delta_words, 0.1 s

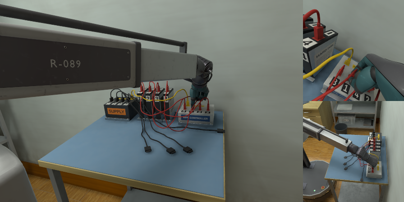R 170 307 803, -19 98 3, 39 5 92, 0, tips 15 41 120, 16 65 123, 7 33 71, -8 29 63, -17 30 57. Base. Camera 386, -3 31 95, 100 9 0

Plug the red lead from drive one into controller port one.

R down 11 tipaway 0t508541469i511449469m500500500r499500500l501500502
